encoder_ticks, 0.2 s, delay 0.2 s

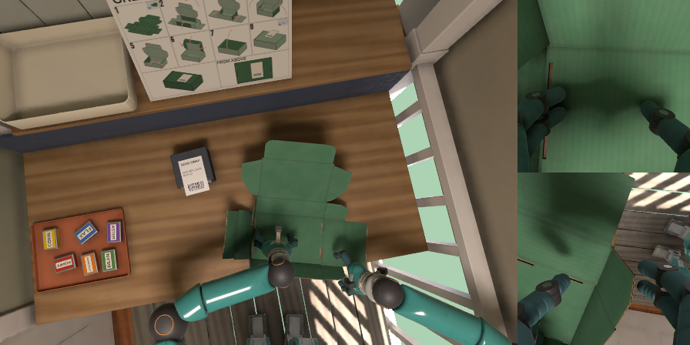R joints 87 70 -71 115 -96 67 48, 468 -155 49, 9 23 -97, -94 -29 -16, 71, tips 0 -45 145, 12 43 146, -12 44 146. L joints 91 40 -72 94 -124 81 -19, 573 52 22, 36 2 -93, -8 -100 -5, 79, tips 0 48 145, 12 -48 147, -12 -48 147. Torso joints 419. Base. Camera 624 115 1089, 14 -1 -99, 0 -100 1
3043,2840,1244,3362,958,2815,2593,71,0,-45,145,12,43,146,-12,44,146,3089,2498,1234,3113,641,2971,1827,79,0,48,145,12,-48,147,-12,-48,147,419,0,0,2048

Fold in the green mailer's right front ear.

3035,2824,1238,3332,950,2806,2577,71,0,-45,145,12,44,146,-12,44,146,3081,2494,1227,3103,636,2962,1824,83,0,52,146,12,-48,147,-12,-48,148,418,0,0,2048
